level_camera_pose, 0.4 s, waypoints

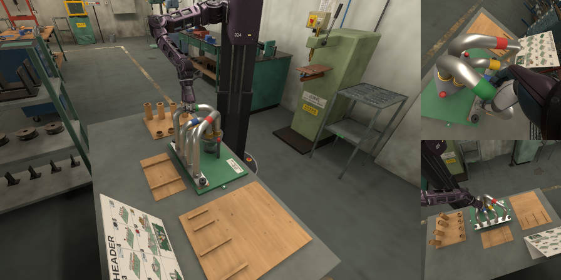R -92 471 896, -6 96 26, 24 27 -93, 32, tips 13 16 105, 18 61 106, 3 61 106, -11 61 102, -23 58 92. Base. Camera 741, 0 60 80, 100 -1 0
R477618474494596526524527407032t500500500i500500500m500500500r500500500l500500500 B500500500

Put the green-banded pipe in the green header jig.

R477613474495596526524526407051t500491500i500510500m500509499r500510500l500513500
